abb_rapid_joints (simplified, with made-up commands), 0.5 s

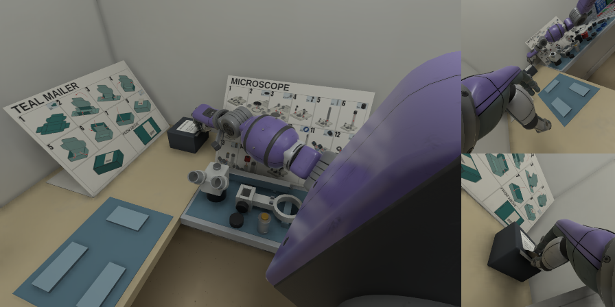R joints 46 53 -2 73 38 -23 -9, 618 -581 852, 48 -39 -79, 87 5 50, 0, tips 15 38 125, 21 54 126, 4 53 126, -13 50 122. L joints 96 17 -27 59 87 -98 -63, 603 75 979, -1 -25 -97, 6 97 -25, 65, tips 15 -7 124, 21 -87 125, 4 -87 125, -13 -87 122. Torso joints 373. Base. Head -56 38. Camera 152 -72 1265, 44 -66 -61, -83 -56 0
T_ROB_R: MoveAbsJ [46.1,52.7,-2.0,72.9,38.3,-23.2,-9.4], v10, fine, tool0;
T_ROB_R: g_MoveTo 0.2;
T_ROB_R: Set_thumb [15.5,38.4,124.7];
T_ROB_R: Set_index [21.4,54.3,126.5];
T_ROB_R: Set_middle [3.8,52.9,125.9];
T_ROB_R: Set_ring [-12.8,50.2,122.0];
T_ROB_L: MoveAbsJ [96.2,17.3,-27.1,58.6,87.0,-98.4,-63.2], v10, fine, tool0;
T_ROB_L: g_MoveTo 64.9;
T_ROB_L: Set_thumb [15.1,-6.8,124.4];
T_ROB_L: Set_index [21.0,-86.5,125.5];
T_ROB_L: Set_middle [4.0,-86.8,125.5];
T_ROB_L: Set_ring [-12.8,-87.4,121.8];
Set_torso [373.4];
Set_base [0.0,0.0,0.0];
Set_head [-56.1,37.9];

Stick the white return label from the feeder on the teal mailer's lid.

T_ROB_R: MoveAbsJ [46.2,52.6,-2.1,72.8,38.4,-23.1,-9.5], v10, fine, tool0;
T_ROB_R: g_MoveTo 0.0;
T_ROB_R: Set_thumb [16.5,49.0,120.7];
T_ROB_R: Set_index [20.4,44.7,122.5];
T_ROB_R: Set_middle [3.8,49.2,123.4];
T_ROB_R: Set_ring [-12.0,45.6,121.4];
T_ROB_L: MoveAbsJ [96.2,17.3,-27.0,58.7,87.0,-98.4,-63.2], v10, fine, tool0;
T_ROB_L: g_MoveTo 64.6;
T_ROB_L: Set_thumb [15.2,-6.7,124.3];
T_ROB_L: Set_index [21.0,-86.4,125.5];
T_ROB_L: Set_middle [4.0,-87.0,125.5];
T_ROB_L: Set_ring [-12.7,-87.2,121.8];
Set_base [-0.1,-0.1,0.0];
Set_head [-56.0,37.9];
